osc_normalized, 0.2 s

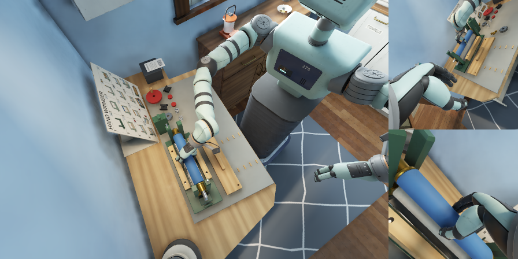R 682 -71 117, 0 -1 -100, 96 -27 0, 42, tips 14 13 105, 17 68 106, 3 68 106. L 451 313 315, 0 0 -100, -76 65 0, 41, tips 13 -12 105, 18 -66 106, 3 -65 105. Base. Camera 798 158 875, -27 -37 -89, -73 68 -6

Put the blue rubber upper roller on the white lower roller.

[0.000, 0.000, 0.000, 0.000, 0.000, 0.000, -0.31, -0.006, -0.059, -0.006, 0.000, 0.044, -0.006, 0.000, 0.039, -0.007, 0.000, 0.000, 0.000, 0.000, 0.000, 0.000, -0.02, 0.000, 0.000, 0.000, 0.000, 0.000, 0.000, 0.000, 0.000, 0.000, 0.000, 0.000, 0.000]
